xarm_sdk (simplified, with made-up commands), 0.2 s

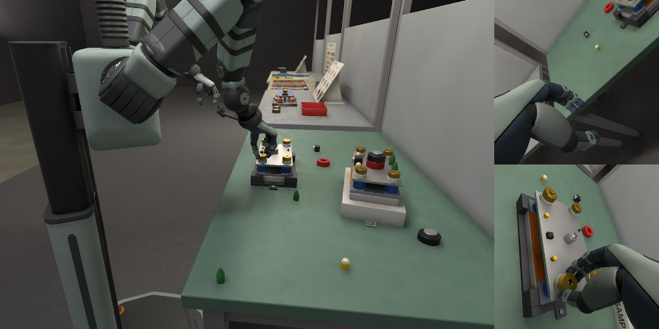R 410 -87 941, -1 1 -100, 98 22 0, 18, tips 12 25 104, 20 56 105, 5 56 105, -8 36 47. L 374 388 1016, 0 0 -100, -94 34 0, 37, tips 12 -15 105, 20 -64 105, 5 -64 105, -8 -34 55. Base. Camera 53 -863 1248, 34 86 -37, 93 -37 1
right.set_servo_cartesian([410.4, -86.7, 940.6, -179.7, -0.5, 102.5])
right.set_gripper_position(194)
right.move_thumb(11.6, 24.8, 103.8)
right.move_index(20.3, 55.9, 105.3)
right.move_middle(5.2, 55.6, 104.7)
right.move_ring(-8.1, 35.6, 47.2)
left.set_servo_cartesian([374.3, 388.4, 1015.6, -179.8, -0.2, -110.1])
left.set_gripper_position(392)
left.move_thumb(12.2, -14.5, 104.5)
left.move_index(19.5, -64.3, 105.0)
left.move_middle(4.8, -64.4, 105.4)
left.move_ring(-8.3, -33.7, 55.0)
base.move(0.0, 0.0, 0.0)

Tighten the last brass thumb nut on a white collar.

right.set_servo_cartesian([409.9, -86.2, 940.4, -179.8, 0.3, 80.2])
right.set_gripper_position(31)
right.move_thumb(16.1, 40.4, 98.3)
right.move_index(18.4, 44.6, 101.9)
right.move_middle(5.2, 49.1, 102.2)
right.move_ring(-9.1, 36.4, 46.5)
left.set_servo_cartesian([373.4, 389.3, 1015.6, -179.7, -0.2, -110.1])
left.move_thumb(12.3, -14.2, 104.6)
left.move_index(19.5, -64.4, 105.0)
left.move_ring(-8.3, -33.7, 54.4)
